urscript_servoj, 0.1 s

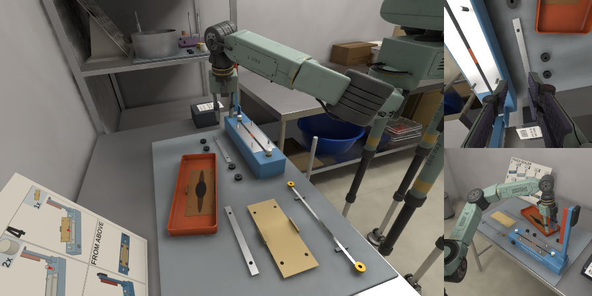R joints -50 108 75 89 64 96 -137, 745 -28 962, 1 -21 -98, 100 2 1, 31. Torso joints 563. Base. Camera 749 674 1281, 2 -84 -55, -100 2 -6
servoj([-0.8747, 1.8766, 1.3006, 1.5596, 1.1126, 1.6712, -2.3858])
rq_move(189)
set_torso([0.563])
set_base([0.000, 0.000, 0.0000])

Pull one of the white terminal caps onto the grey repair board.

servoj([-0.8610, 1.8690, 1.2736, 1.6925, 1.0723, 1.5967, -2.5327])
set_torso([0.562])
